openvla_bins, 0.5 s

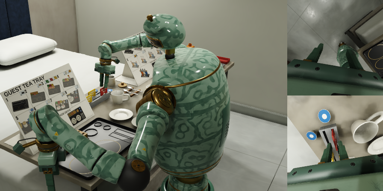R -226 -59 1986, -11 95 28, 84 24 -48, 20. L -276 258 1079, 0 90 44, -7 -44 90, 70. Base. Camera 903, 0 -90 -44

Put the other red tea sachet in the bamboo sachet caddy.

128 139 133 128 129 129 46 128 128 128 128 128 128 162 128 128 128
